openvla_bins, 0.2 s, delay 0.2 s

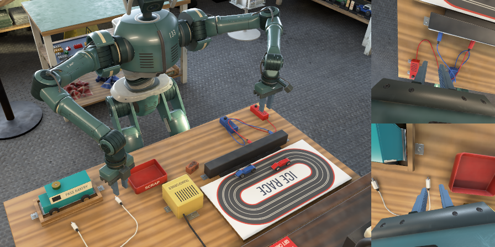R -220 218 1255, 0 77 63, 61 -50 61, 30. L 323 -67 1506, 0 77 64, -86 33 -40, 28. Base. Camera 1842, 0 -78 -63

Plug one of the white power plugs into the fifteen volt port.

127 133 129 128 134 134 69 128 128 128 128 128 128 66 128 128 128
